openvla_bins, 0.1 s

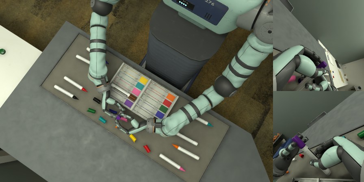R -70 96 1010, 85 53 1, -52 83 18, 11, tips 14 25 105, 18 48 105, 4 48 105. L -68 109 948, -76 -64 -7, 64 -74 -19, 13, tips 13 -27 105, 17 -53 105, 3 -53 105. Base. Camera 1893, 0 -19 -98

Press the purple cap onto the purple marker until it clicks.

128 128 128 128 128 128 1 128 128 128 128 128 128 128 128 128 127 129 124 126 137 130 52 128 130 128 128 128 128 128 128 128 128 128 128
